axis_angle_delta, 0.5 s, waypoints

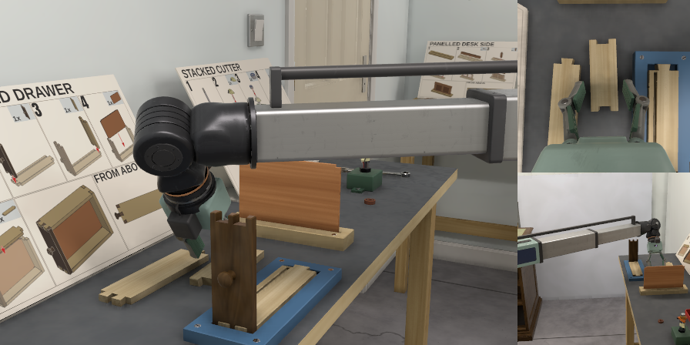R 888 387 40, 4 -57 -82, -100 -6 0, 63. Camera 449 1099 354, 45 -86 -23, -88 -47 0

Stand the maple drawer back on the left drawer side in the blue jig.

position: 0.1 0.1 -2.1; rotation: -0.03 -0.79 0.62 0.2
